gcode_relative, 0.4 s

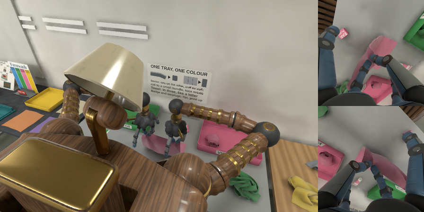R 528 -94 1057, 10 0 -100, 17 98 2, 1, tips 0 -10 180, 115 0 177, 1 10 180, -116 0 177. L 526 96 1057, 10 0 -100, 28 96 3, 2, tips 0 10 180, 116 0 177, -1 -11 180, -116 0 177. Base. Camera -243 -282 1908, 75 29 -60, 35 -94 -1

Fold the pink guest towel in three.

T1 G91 G1 X-22.4 Y0.0 Z-30.1 A0.0 B1.3 C-0.1 S0.0
T2 G91 G1 X-21.8 Y0.0 Z-29.8 A-0.3 B1.1 C0.1 S0.0
